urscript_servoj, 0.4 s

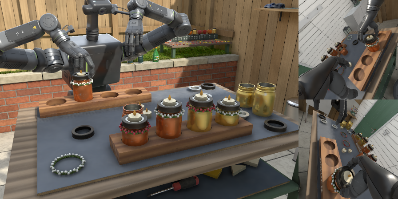R joints 139 71 -85 135 106 -77 36, 362 -190 1011, 2 1 -100, 83 56 3, 67, tips 13 5 124, 23 86 125, 6 87 125, -10 43 56, -22 42 51. L joints 135 40 -71 121 106 -82 48, 360 51 1078, 1 -1 -100, -75 66 -1, 75, tips 15 -2 124, 24 -91 125, 6 -92 125, -10 -41 66, -21 -39 60. Torso joints 153. Base. Camera 1336 -567 1290, -75 55 -36, 59 81 0
servoj([2.4293, 1.2306, -1.4861, 2.3478, 1.8434, -1.3368, 0.6200]) # right
rq_move(77) # right
set_thumb([0.013, 0.005, 0.124]) # right
set_index([0.023, 0.086, 0.125]) # right
set_middle([0.006, 0.087, 0.125]) # right
set_ring([-0.010, 0.043, 0.056]) # right
set_little([-0.022, 0.042, 0.051]) # right
servoj([2.3606, 0.6985, -1.2475, 2.1101, 1.8431, -1.4392, 0.8403]) # left
rq_move(57) # left
set_thumb([0.015, -0.002, 0.124]) # left
set_index([0.024, -0.091, 0.125]) # left
set_middle([0.006, -0.092, 0.125]) # left
set_ring([-0.010, -0.041, 0.066]) # left
set_little([-0.021, -0.039, 0.060]) # left
set_torso([0.153])
set_base([0.000, 0.000, 0.0000])

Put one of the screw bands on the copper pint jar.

servoj([2.5932, 0.9890, -1.6062, 2.4270, 1.6832, -1.6453, 1.5296]) # right
rq_move(116) # right
set_thumb([0.018, 0.039, 0.120]) # right
set_index([0.022, 0.069, 0.124]) # right
set_middle([0.006, 0.071, 0.123]) # right
set_ring([-0.010, 0.043, 0.055]) # right
set_little([-0.021, 0.041, 0.052]) # right
servoj([2.3624, 0.6985, -1.2462, 2.1082, 1.8448, -1.4408, 0.8391]) # left
set_index([0.024, -0.092, 0.125]) # left
set_base([0.000, 0.000, 0.0004])
